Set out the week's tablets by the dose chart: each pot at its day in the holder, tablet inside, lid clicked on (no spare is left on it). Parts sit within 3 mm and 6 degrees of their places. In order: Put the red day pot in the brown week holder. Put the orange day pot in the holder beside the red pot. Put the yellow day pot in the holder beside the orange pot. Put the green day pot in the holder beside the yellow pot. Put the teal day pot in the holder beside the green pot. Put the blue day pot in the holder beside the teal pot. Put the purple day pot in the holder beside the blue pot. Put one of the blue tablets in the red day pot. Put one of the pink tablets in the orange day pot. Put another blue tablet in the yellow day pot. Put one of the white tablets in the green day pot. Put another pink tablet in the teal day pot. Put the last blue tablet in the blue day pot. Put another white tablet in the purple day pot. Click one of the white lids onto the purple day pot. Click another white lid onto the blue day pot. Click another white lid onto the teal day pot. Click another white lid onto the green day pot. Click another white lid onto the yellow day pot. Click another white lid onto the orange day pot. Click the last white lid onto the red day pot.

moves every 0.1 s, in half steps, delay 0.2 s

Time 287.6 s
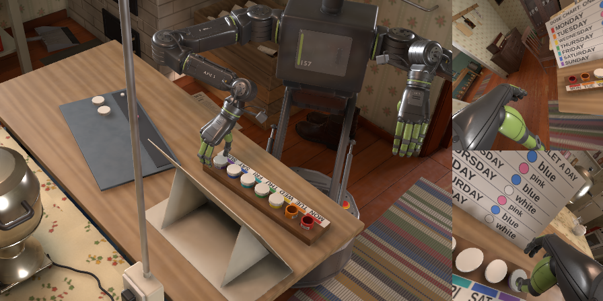C542 R499794574500600500422500438052t515513624i524580625m506580626r490540566l479539560e462740640 L622742539500600500527500596096t515512623i521394624m504394625r487393622l472396602e695731578

R418500562502506500500
R418500564500506500500
R416500561500506500500
R416500561502506500500
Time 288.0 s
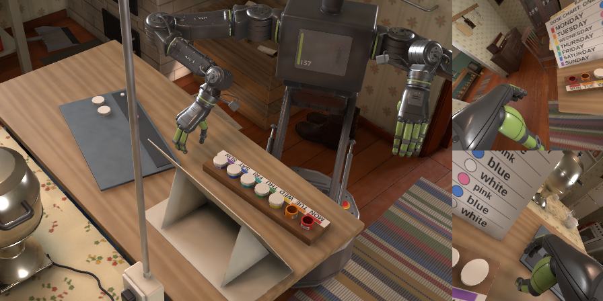C542 R480794588500600500419500441052t515513624i524580625m506580626r490540566l479539560e457738665 L622742539500600500527500596096t515512623i521394624m504394625r487393622l472396602e695731578

R416500561502506500500
R418502562500506500500
R418502562500506500500
R416500563500506500500e532494595
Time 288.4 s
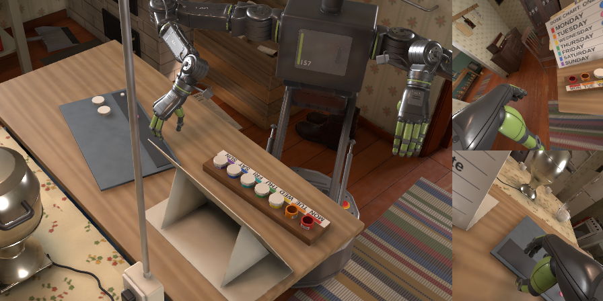C542 R461794603501600501416501445052t515513624i524580625m506580626r490540566l479539560e460735688 L622742539500600500527500596096t515512623i521394624m504394625r487393622l472396602e695731578

R416498563500506500500e537498584
R416500561500506500500e536494571
R416500561502506500500e532494560
R416500561501506502500
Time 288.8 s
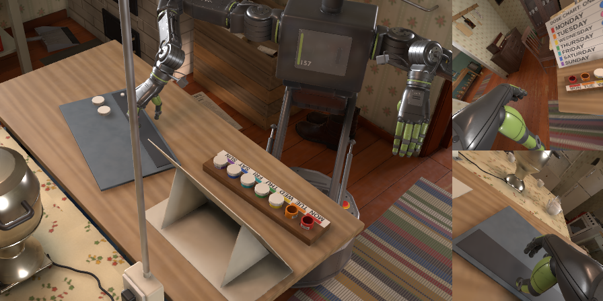C542 R443794617501600500414501449052t515513624i524580625m506580626r490540566l479539560e467734704 L622742539500600500527500596096t515512623i521394624m504394625r487393622l472396602e695731578

R418500562500506502500
R418500564500506500500
R418500562500506500500e518500525
R427500554500506500500
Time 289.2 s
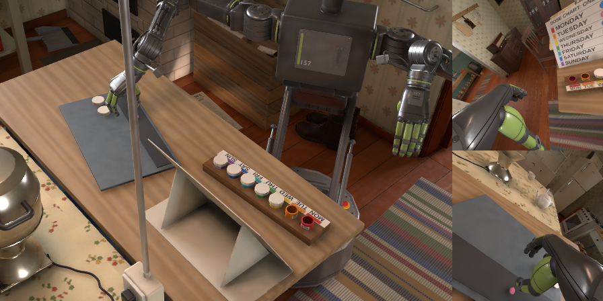C542 R424794631501600501412501453052t515513624i524580625m506580626r490540566l479539560e472733713 L622742539500600500527500596096t515512623i521394624m504394625r487393622l472396602e695731578

R439504545500506502500
R454512534
R467520525
R483520510502500500500
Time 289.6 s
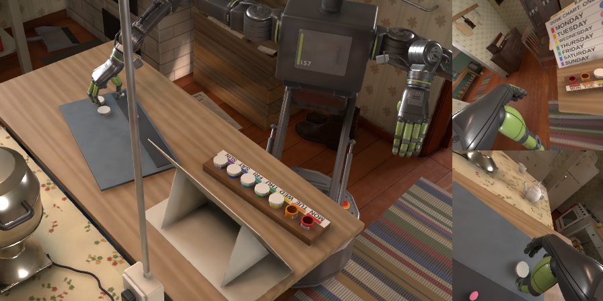C542 R410796642500600500410500456052t515513624i524580625m506580626r490540566l479539560e474733715 L622742539500600500527500596096t515512623i521394624m504394625r487393622l472396602e695731578

R496518501
R502512499
hold
hold
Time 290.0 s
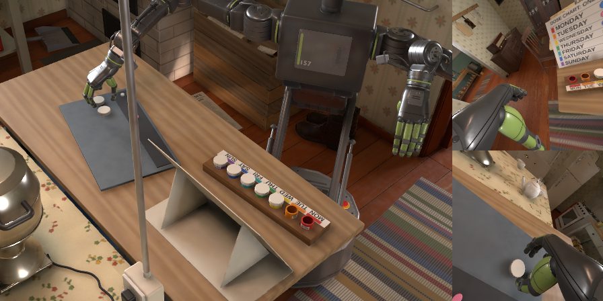C542 R407800644500600501410501456052t515513624i524580625m506580626r490540566l479539560e473733714 L622742539500600500527500596096t515512623i521394624m504394625r487393622l472396602e695731578

hold
hold
hold
R501498496
hold
R503498497
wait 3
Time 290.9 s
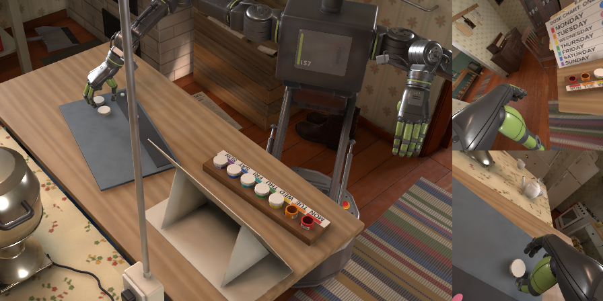C542 R408799644500600501410501456052t515513624i524580625m506580626r490540566l479539560e473733714 L622742539500600500527500596096t515512623i521394624m504394625r487393622l472396602e695731578

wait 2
R501518496
R501538496
R503542497
R503532497
R503520497
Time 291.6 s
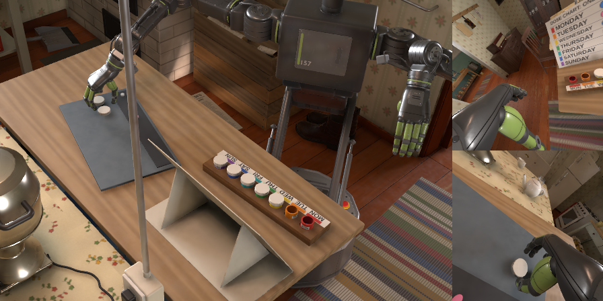C542 R407805644500600501410501456052t515513624i524580625m506580626r490540566l479539560e472733713 L622742539500600500527500596096t515512623i521394624m504394625r487393622l472396602e695731578

R503510497e500510502
Re501510502
Rm500501500
hold
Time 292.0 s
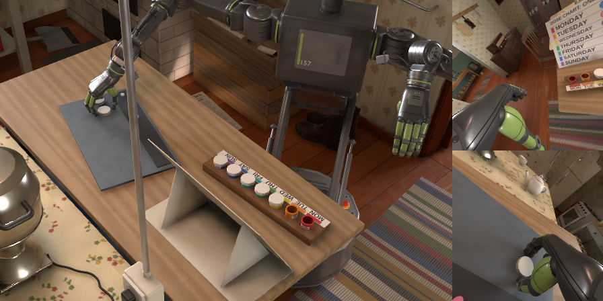C542 R408808644500600501410500456052t515513624i524580625m506579625r490540566l479539560e472734712 L622742539500600499527501596096t515512623i521394624m504394625r487393622l472396602e695731578

hold
Rt500506500i500495500m500495500
Rt500504500i500499500m500499500
R502500499t501515499i499493500m500493499r500500498l500500498
Rt502527494i499486498m500487497r500500497
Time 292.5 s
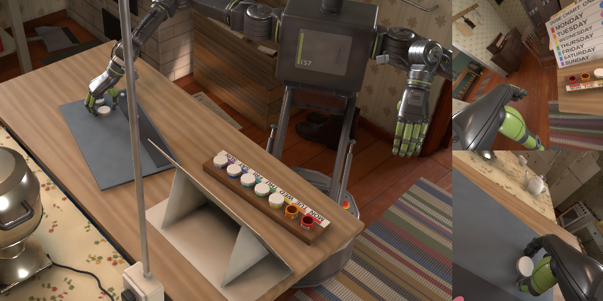C542 R407808644500600501410500456047t515516624i524578625m506577625r490540566l479539560e472734712 L622742539500600500527500596096t515512623i521394624m504394625r487393622l472396602e695731578

Rt503536488i498480496m500482494r500500497l500500497
Rm500481494r500500497
Rt502530490m499480494r500500497l501501498
Rt501522494i499488498m499484496r500500497l501501498
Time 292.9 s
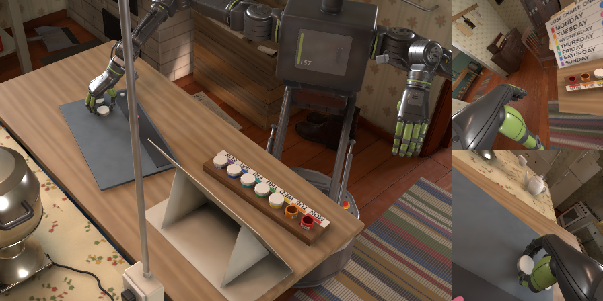C542 R408808644500600501410500456034t516525623i524573625m506575625r490540563l479540557e472734712 L622742539500600500527500596096t515512623i521394624m504394625r487393622l472396602e695731578

Rr500500497l501501498
Ri499490498m501486496l500500498
Rt501521494i499491498m501487496r500501497l500500498
Rt501522493l500500498
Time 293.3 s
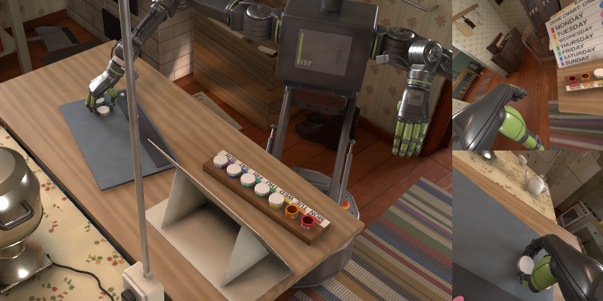C542 R408808644500600501410500456035t516523624i524571625m505574625r490540559l479541554e472734712 L622742539500600500527500596096t515512623i521394624m504394625r487393622l472396602e695731578

R502492499t501524493i499490498m500486496l500501498
R503480497r499501499
R503466495l500501499
R509456490
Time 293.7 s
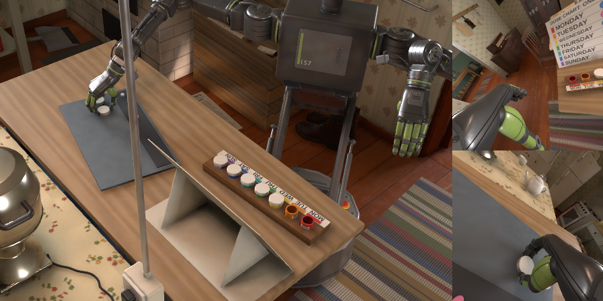C542 R408807644500600501410501456035t515523624i524571625m506574625r490541557l479541552e472734713 L622742539500600500527500596096t515512623i521394624m504394625r487393622l472396602e695731578

R526452478500498500500r500501499
R544456464500496500500
R565470448500496500500
R580484436500494500500r500501500
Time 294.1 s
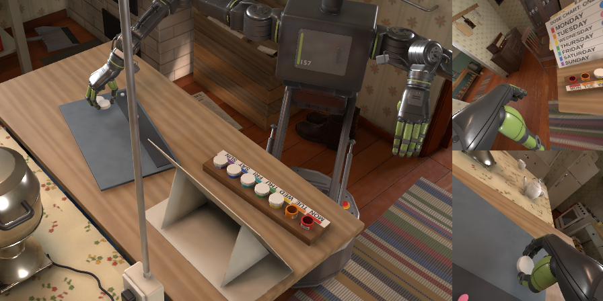C542 R411798641500600501411500455035t515523624i524571625m507574625r490542556l478542551e473733714 L622742539500600500527500596096t515512623i521394624m504394625r487393622l472396602e695731578

R586494431500494500500t502526492i498489498m499484495e489506485
R586498431500494498500t503530490i498487497m499482494e484510475
R586500431500494498500t503533488i498485496m499481493e481508470
R588500429500494500500t503535487i498484496m500480493
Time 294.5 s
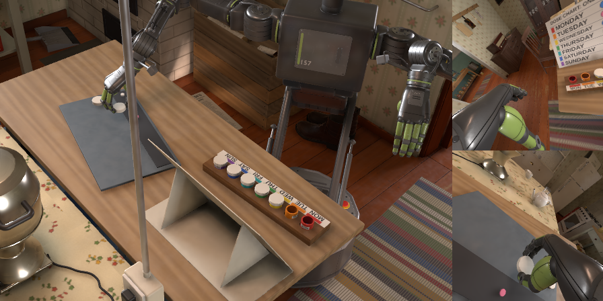C542 R428795628500600501413500452034t515524624i524571625m506574625r490543556l478542551e470734710 L622742539500600500527500596096t515512623i521394624m504394625r487393622l472396602e695731578

R588502429500494500500
R586500431500494500500i498485496
R586500431500494500500
R587500431500494498500
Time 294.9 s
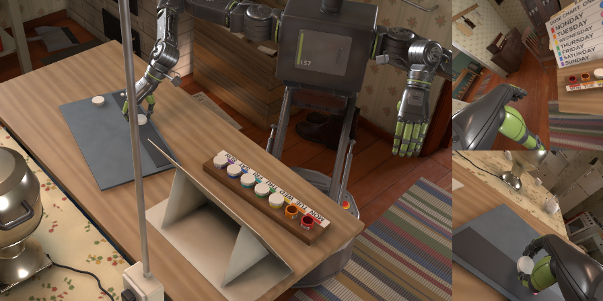C542 R447795613500600500415500448034t515524624i524571625m506574625r490543556l478542551e464735698 L622742539500600500527500596096t515512623i521394624m504394625r487393622l472396602e695731578

R587500431500494498500
R586500431500494500500
R586500431500494500500
R586500431500494500500
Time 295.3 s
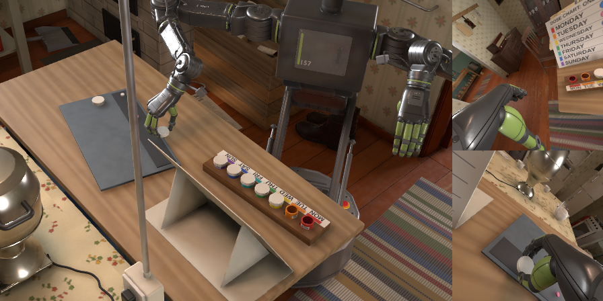C542 R466795598500600500417500444034t515524624i524571625m506574625r490543556l478542551e458737679 L622742539500600500527500596096t515512623i521394624m504394625r487393622l472396602e695731578

R586500431500496500500e502506395
R586500431500496500500e510500393
R587500431500494500500
R587502431500494500500t503532488i498487496m499482493
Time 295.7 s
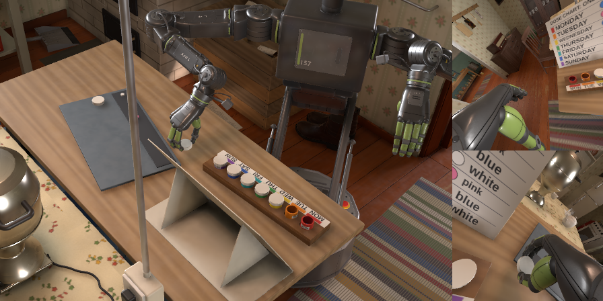C542 R484795583500600500419500441034t515524624i524571625m506574625r490543556l478542551e459739653 L622742539500600500527500596096t515512623i521394624m504394625r487393622l472396602e695731578

R586502431500494500500t503533487i498486496m499481493
R586500431500494500500t503532489i498487497m499482494r500500499e539504409
R586500431500494500500t503533487i498486496m500481493e544500414
R587500431500494500500t501525492i498489498m500484495l500500499e552502418
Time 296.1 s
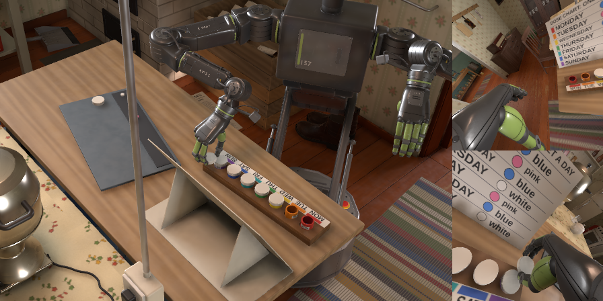C542 R503795568500600500422500437034t516524624i524571625m506574625r490543556l478542551e467740629 L622742539500600500527500596096t515512623i521394624m504394625r487393622l472396602e695731578

R587500431500494500500t501524493i499490498m500485496e559502422
R586500431498494500500
R586502431498494500500t501526492i499489497m500484495
R586502431498494500500t502529490i498487497m500482494
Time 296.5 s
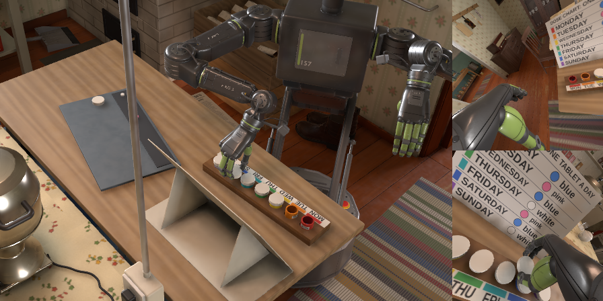C542 R522794554500600501425500434034t516524624i524571625m505574625r490543555l478542550e481741610 L622742539500600500527500596096t515512623i521394624m504394625r487393622l472396602e695731578

R586500431500494500500t502533488i498485496m500481493e573502446
R585500433500494500500t502535487m500480492e576496451
R577500439498496500500i498485496e569498462
R565502448498496500500e561498470
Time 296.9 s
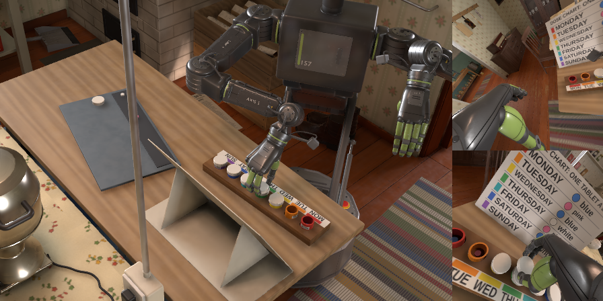C542 R541794539500600501428501431034t516524624i524571625m505574625r490543555l478542550e499742597 L622742539500600499527500596096t515512623i521394624m504394625r487393622l472396602e695731578

R552504457
R539506467
R527506476t502532488i498487496m500482493
R516508485t501524492i498491498m501486495
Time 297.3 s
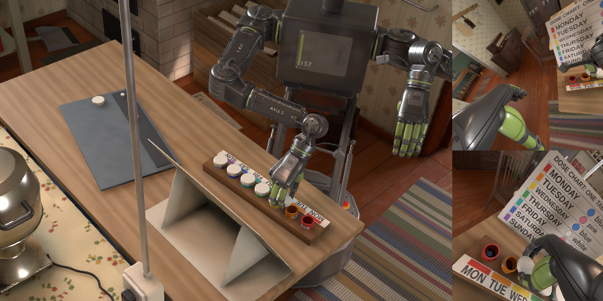C542 R554795529500600500429500429034t515524624i524571625m505573625r490543555l478542550e512742591 L622742539500600500527500596096t515512623i521394624m504394625r487393622l472396602e695731577

R508508494
R503504497
hold
hold
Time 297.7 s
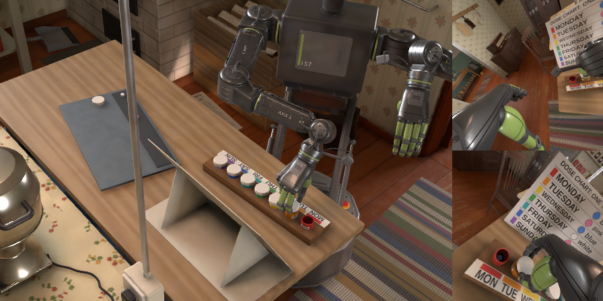C542 R557796527501600500429500429035t515523624i523571625m507574625r490543555l478542550e515743591 L622742539500600500527500596096t515512623i521394624m504394625r487393622l472396602e695731577

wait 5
R501504496
hold
R500504498
R500502498
hold
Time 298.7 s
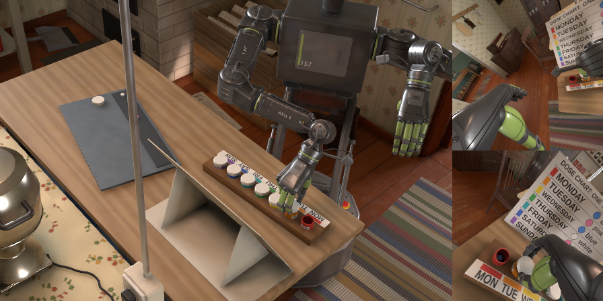C542 R557796527501600500429500429035t515523624i523571625m507574625r490543555l478542550e515743591 L622742539500600500527500596096t515512623i521394624m504394625r487393622l472396602e695731577

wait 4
R505502497
R507504498
R507506498
R505506497
R503508497
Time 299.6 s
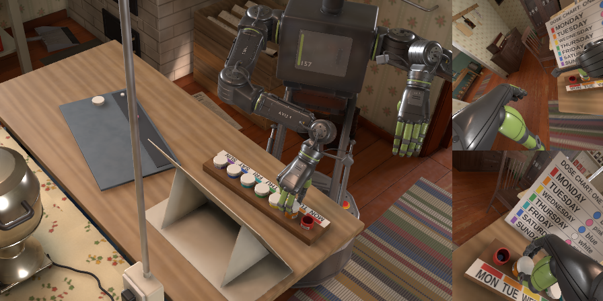C542 R558797527501600500429500429035t515523624i523571625m507574625r490543555l478542550e515743591 L622742539500600500527500596096t515512623i521394624m504394625r487393622l472396602e695731577

R501508496
R501508496
R500508498
R502508499
